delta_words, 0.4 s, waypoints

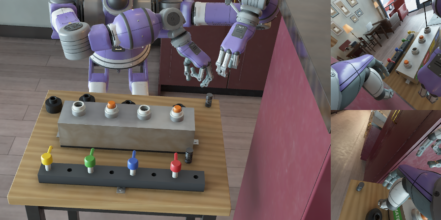R 147 826 1193, -1 100 -1, 88 0 -47, 37, tips 15 21 124, 24 73 125, 6 73 126, -10 41 66. L 221 711 1093, 0 100 0, 50 0 86, 37, tips 15 -21 124, 24 -73 125, 6 -73 125, -10 -40 66. Base. Camera 1789, 3 63 78, 100 -5 0

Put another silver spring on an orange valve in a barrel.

R right 54 down 52 away 45 ccw 8 close 1t500500500i500500500r500500499 L down 1 near 1 tipaway 0 close 1t500500500r500500500 B500500500
